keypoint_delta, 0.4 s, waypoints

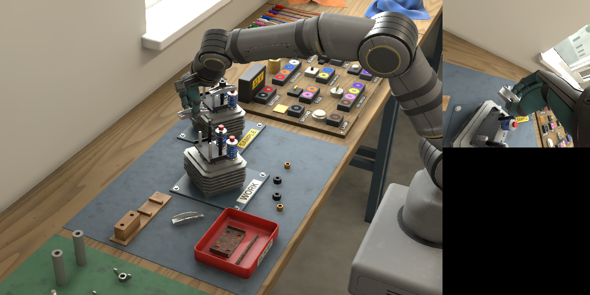R -51 710 1211, 3 100 2, -44 -1 90, 15, tips 13 25 104, 18 52 105, 3 53 105. Base. Camera 887, 1 55 83, 100 -2 0

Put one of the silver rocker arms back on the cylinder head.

R534505504499500515512501488t501514495i499491497m500495498 B500500500
